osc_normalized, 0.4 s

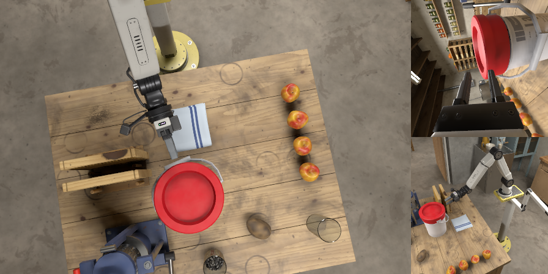R 675 13 265, 96 14 -24, -24 -6 -97, 31. Camera 729 85 1043, -10 2 -99, 18 98 0

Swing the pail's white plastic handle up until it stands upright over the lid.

[-0.057, -0.046, -0.491, 0.023, 0.030, 0.052, 0.09]
